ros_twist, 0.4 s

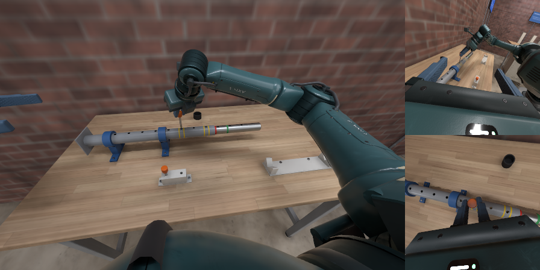R 546 -65 174, 54 16 -83, 28 -96 0, 19. L 442 262 294, 14 -99 -7, -99 -14 1, 110. Base. Camera 111 -24 433, 73 -22 -65, -28 -96 0

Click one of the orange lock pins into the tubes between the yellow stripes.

right_twist: {linear: {x: 0.001, y: 0.000, z: -0.057}, angular: {x: 0.00, y: 0.00, z: 0.00}}
right_gripper: {position: 0.000}
left_twist: {linear: {x: 0.000, y: 0.000, z: 0.000}, angular: {x: 0.00, y: 0.00, z: 0.00}}
left_gripper: {position: 0.110}
cmd_vel: {linear: {x: 0.000, y: 0.000}, angular: {z: 0.000}}
